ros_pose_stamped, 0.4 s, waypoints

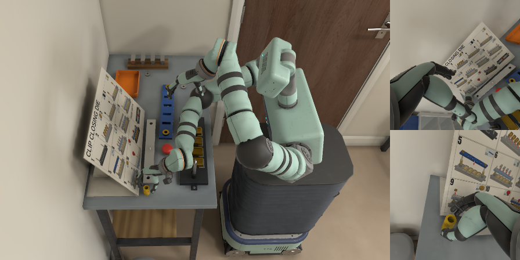R 606 193 39, 21 36 -91, 86 -51 -1, 38, tips 13 14 104, 20 65 105, 6 65 105. L 466 54 391, 0 0 -100, -100 0 0, 81, tips 13 10 103, 18 -89 104, 3 -90 105. Base. Camera 511 822 1195, -7 -61 -79, -100 4 5
right_pose: {position: {x: 0.6058, y: 0.1930, z: 0.0386}, orientation: {x: -0.850, y: -0.481, z: -0.187, w: 0.109}}
right_gripper: {position: 0.0384}
right_thumb: {thumb_x: 0.0126, thumb_y: 0.0140, thumb_z: 0.1044}
right_index: {index_x: 0.0198, index_y: 0.0652, index_z: 0.1052}
right_middle: {middle_x: 0.0057, middle_y: 0.0646, middle_z: 0.1049}
left_pose: {position: {x: 0.4655, y: 0.0543, z: 0.3912}, orientation: {x: 0.707, y: -0.707, z: -0.001, w: 0.001}}
left_gripper: {position: 0.0806}
left_thumb: {thumb_x: 0.0127, thumb_y: 0.0103, thumb_z: 0.1033}
left_index: {index_x: 0.0178, index_y: -0.0890, index_z: 0.1043}
left_middle: {middle_x: 0.0034, middle_y: -0.0895, middle_z: 0.1052}
base: {forward: 0.0000, left: 0.0000, turn_left: 0.000}

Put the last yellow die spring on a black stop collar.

right_pose: {position: {x: 0.6060, y: 0.1934, z: 0.0340}, orientation: {x: -0.850, y: -0.481, z: -0.187, w: 0.109}}
right_gripper: {position: 0.0303}
right_thumb: {thumb_x: 0.0126, thumb_y: 0.0190, thumb_z: 0.1044}
right_index: {index_x: 0.0198, index_y: 0.0602, index_z: 0.1052}
right_middle: {middle_x: 0.0057, middle_y: 0.0606, middle_z: 0.1049}
left_pose: {position: {x: 0.4653, y: 0.0540, z: 0.3913}, orientation: {x: 0.707, y: -0.707, z: -0.001, w: 0.001}}
base: {forward: -0.0002, left: 0.0000, turn_left: 0.000}
